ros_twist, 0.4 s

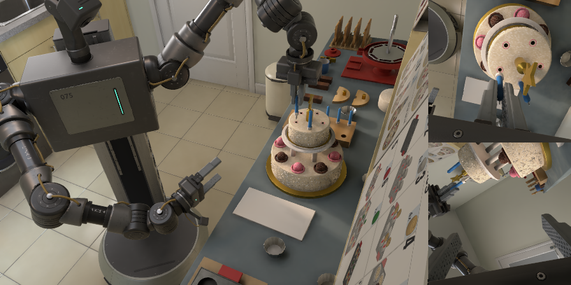R 364 321 961, -48 86 18, -36 0 -93, 110. L 332 581 1130, 0 0 -100, 65 76 0, 8. Base. Camera 1135 226 1758, -74 10 -66, 22 97 -10

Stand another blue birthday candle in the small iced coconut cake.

right_twist: {linear: {x: 0.000, y: 0.000, z: 0.000}, angular: {x: 0.00, y: 0.00, z: 0.00}}
right_gripper: {position: 0.110}
left_twist: {linear: {x: -0.001, y: 0.002, z: -0.007}, angular: {x: 0.00, y: 0.00, z: 0.00}}
left_gripper: {position: 0.000}
cmd_vel: {linear: {x: 0.000, y: 0.000}, angular: {z: 0.000}}
